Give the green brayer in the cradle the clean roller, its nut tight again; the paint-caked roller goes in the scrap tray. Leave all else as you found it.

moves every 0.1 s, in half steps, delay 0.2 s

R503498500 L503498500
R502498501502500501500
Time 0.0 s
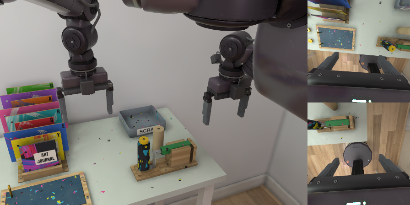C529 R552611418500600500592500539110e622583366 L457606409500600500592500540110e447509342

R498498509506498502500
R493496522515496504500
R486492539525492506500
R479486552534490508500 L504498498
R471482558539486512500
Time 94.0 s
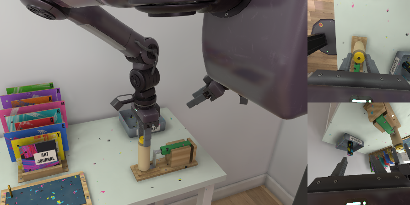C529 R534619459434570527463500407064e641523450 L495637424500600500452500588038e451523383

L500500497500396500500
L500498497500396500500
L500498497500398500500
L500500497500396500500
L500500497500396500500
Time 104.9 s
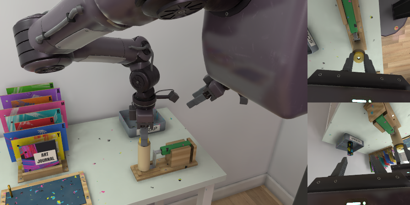C529 R534619459434570527463500407064e641523450 L495637424500600500490500401027e450542371

L500500497501600499500
L500500497500598500500
L500500497500598500500
L500500497501600499500
L500500497500600500500
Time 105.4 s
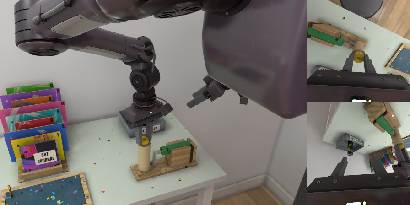C529 R534619459434570527463500407064e641523450 L495637424499600500418499443027e449537375

L500500497500600500500
L500500497499600499500
L500500497500596500500e507470522
L498500496500574500500
L498500496500552500500
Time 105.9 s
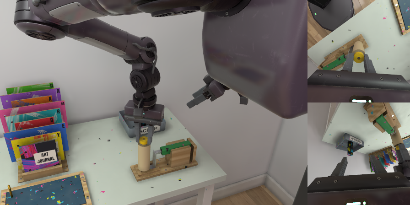C529 R534619459434570527463500407064e641523450 L495637424500600500409500542027e450528380

L498500496500542500500
L498500496499540499500
L500500497499542499500
L498500496500540500500
L498500496500530500500
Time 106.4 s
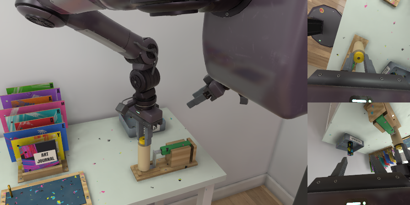C529 R534619459433570527463500407064e641523450 L495637424500600500436500577027e450525382

L500500494500522500500
L500498497500494500500
hold
hold
hold
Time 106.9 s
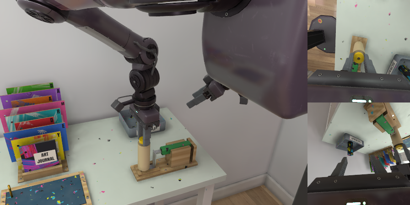C529 R534619459434570527463500407064e641523450 L495637424500600500449500586027e451524383

hold
L500498497500500500523
hold
hold
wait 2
L499500499
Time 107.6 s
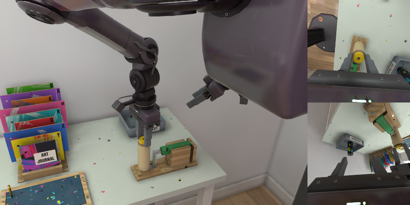C529 R534619459434570527463500407064e641523450 L495637424500600500449500586042e451524383

L499494499501500499540
L500484497501500499540
L500466497501500501540
L500444497501500501532
L500428497
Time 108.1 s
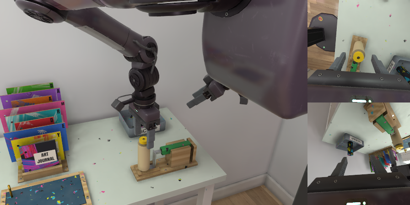C529 R534619459434570527463500407064e641523450 L494636424501600501449500586078e450523382

L498424496
L500434497
L500454497
L500474497
hold
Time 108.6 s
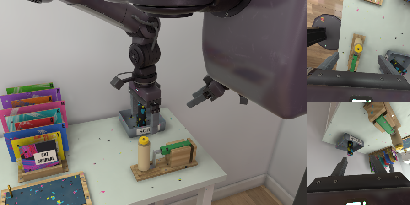C529 R534619459433570527463500407064e641523450 L495617424500600502449499586110e446512379

hold
hold
L500498497
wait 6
L501498496
hold
hold
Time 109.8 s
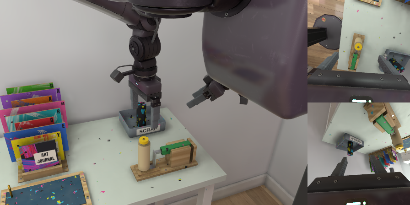C529 R534619459434570527463500407064e641523450 L495615424500600501449499586110e446511379

hold
hold
hold
hold
hold
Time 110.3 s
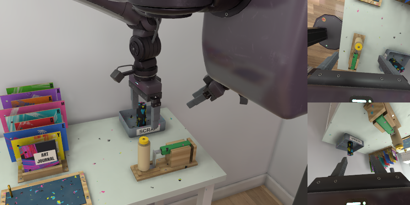C529 R534619459434570527463500407064e641523450 L495615424500600501449499586110e446511379

hold
hold
hold
hold
hold
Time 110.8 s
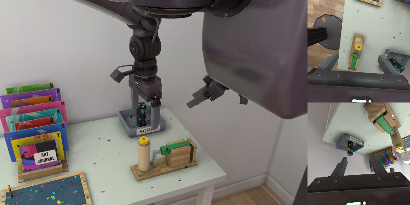C529 R534619459434570527463500407064e641523450 L495615424500600501449499586110e446511379

done
